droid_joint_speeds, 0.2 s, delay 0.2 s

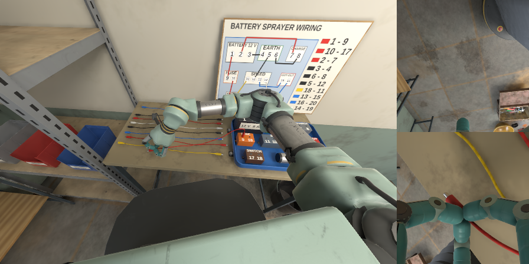R joints 79 15 -91 104 -121 67 -16, 435 122 42, 2 53 -85, -5 -85 -53, 2, tips 0 -8 130, 9 3 132, -8 3 132. L joints 166 79 -116 129 -121 165 -107, 220 384 326, 0 0 -100, 0 -100 0, 142, tips 0 82 147, 71 -41 147, -71 -41 147. Torso joints 351. Base. Head -10 50. Camera 100 -11 531, 63 -11 -77, -17 -99 0

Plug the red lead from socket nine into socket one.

[0.00, 0.00, 0.00, 0.00, 0.00, 0.00, 0.00, 1.00, 0.000, 0.000, 0.000, 0.000, 0.000, 0.000, 0.000, 0.000, 0.000, 0.00, 0.00, 0.00, 0.00, 0.00, 0.00, 0.00, 0.00, 0.000, 0.000, 0.000, 0.000, 0.000, 0.000, 0.000, 0.000, 0.000, 0.000, 0.000, 0.000, 0.00, 0.00, 0.00]
